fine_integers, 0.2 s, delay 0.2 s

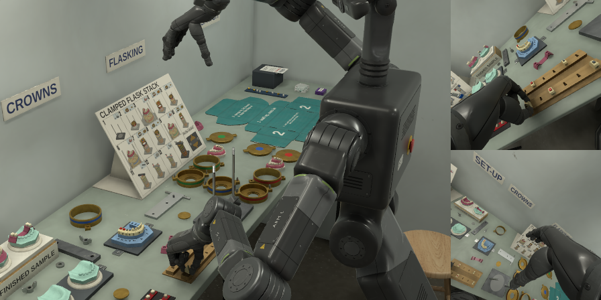R 431 74 511, 0 -1 -100, 100 0 0, 96, tips 15 -12 123, 21 106 124, 4 106 125, -13 107 122, -28 104 102. L 345 251 28, 0 0 -100, -100 1 0, 2, tips 15 -33 124, 16 -58 125, 6 -44 69, -10 -40 61, -21 -39 55. Base. Camera -288 1313 944, 40 -81 -43, -90 -44 0
43052,7351,51066,22206,22178,-63,9600,1493,-1204,12306,2112,10564,12424,394,10632,12533,-1255,10667,12163,-2815,10435,10223,34485,25107,2788,-22084,22292,18,246,1518,-3349,12392,1632,-5833,12520,636,-4357,6878,-955,-4016,6115,-2050,-3911,5473,0,0,0

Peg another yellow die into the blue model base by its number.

43066,7341,51065,22207,22177,-76,9600,1492,-1200,12307,2112,10562,12425,393,10631,12533,-1256,10666,12164,-2816,10434,10224,34697,25006,4877,-22141,22254,19,0,1601,-4333,12116,1774,-4843,12194,637,-4361,6533,-954,-4064,5781,-2057,-4013,5209,-6,0,-1
